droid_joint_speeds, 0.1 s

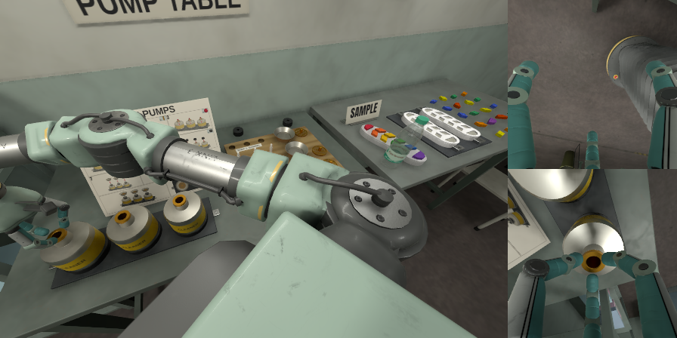R joints 91 -13 -91 44 -123 109 103, 574 111 127, 0 0 -100, -14 99 0, 30, tips 0 -23 146, 20 11 147, -20 12 147. L joints 98 84 -83 135 -122 125 -63, 301 384 188, 0 0 -100, 33 -95 0, 142, tips 0 82 147, 71 -41 147, -71 -41 147. Torso joints 446. Base. Head -50 48. Camera 76 -57 567, 43 -52 -74, -77 -64 0

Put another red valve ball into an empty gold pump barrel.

[0.17, 0.09, 0.02, 0.17, 0.06, 0.14, 0.01, 0.79, 0.000, 0.000, 0.000, 0.000, 0.000, 0.000, 0.000, 0.000, 0.000, 0.00, 0.00, 0.00, 0.00, 0.00, 0.00, 0.00, 0.00, 0.000, 0.000, 0.000, 0.000, 0.000, 0.000, 0.000, 0.000, 0.000, 0.000, 0.000, 0.000, 0.00, 0.00, 0.00]
